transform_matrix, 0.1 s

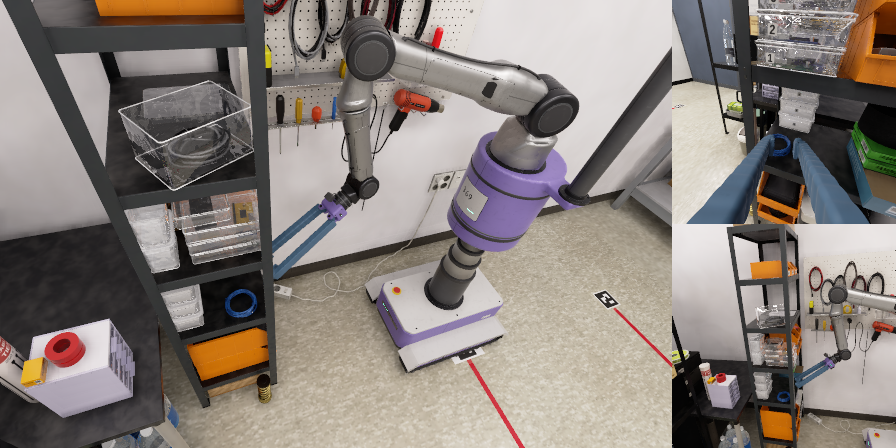R 853 -42 127, 82 18 -54, 22 -98 0, 47. Camera 1006 697 1119, -31 -62 -72, -93 35 10
matrix: 0.531 0.217 0.819 0.853 0.115 -0.976 0.185 -0.042 0.840 -0.004 -0.543 0.127; gripper: 0.047

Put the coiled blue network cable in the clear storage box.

matrix: 0.494 0.217 0.842 0.868 0.111 -0.976 0.187 -0.041 0.862 0.001 -0.507 0.106
